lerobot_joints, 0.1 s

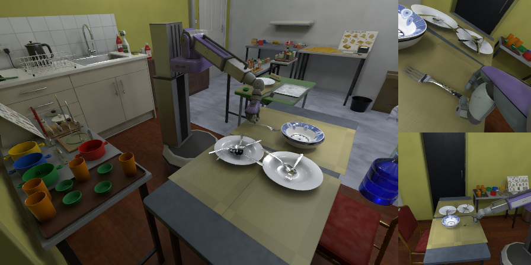R joints 18 68 135 -39 -60 104, 628 -283 7, 19 1 -98, -19 -98 -5, 4, tips 18 31 104, 18 65 105, 7 36 86, -9 31 78, -19 32 70. Torso joints 693. Base. Camera 815 -1380 609, -40 75 -53, 89 46 -3
{"j1.pos": 17.7, "j2.pos": 68.4, "j3.pos": 135.2, "j4.pos": -38.7, "j5.pos": -60.0, "j6.pos": 104.4, "grip.pos": 5, "thumb_x.pos": 17.6, "thumb_y.pos": 30.9, "thumb_z.pos": 103.7, "index_x.pos": 17.9, "index_y.pos": 64.7, "index_z.pos": 105.3, "middle_x.pos": 6.6, "middle_y.pos": 35.9, "middle_z.pos": 86.2, "ring_x.pos": -8.7, "ring_y.pos": 31.3, "ring_z.pos": 78.0, "little_x.pos": -18.6, "little_y.pos": 32.0, "little_z.pos": 70.1, "t1.pos": 692.9, "forward.pos": 0.0, "left.pos": 0.0, "turn_left.pos": 0.0}

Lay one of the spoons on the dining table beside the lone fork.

{"j1.pos": 20.0, "j2.pos": 70.2, "j3.pos": 125.5, "j4.pos": -37.7, "j5.pos": -58.7, "j6.pos": 99.0, "grip.pos": 6, "thumb_x.pos": 17.6, "thumb_y.pos": 29.9, "thumb_z.pos": 103.7, "index_x.pos": 17.5, "index_y.pos": 64.9, "index_z.pos": 105.3, "middle_x.pos": 6.6, "middle_y.pos": 36.0, "middle_z.pos": 86.3, "ring_x.pos": -9.1, "ring_y.pos": 31.0, "ring_z.pos": 77.4, "little_x.pos": -18.3, "little_y.pos": 32.2, "little_z.pos": 70.4, "t1.pos": 692.9, "forward.pos": 0.0, "left.pos": 0.0, "turn_left.pos": 0.0}
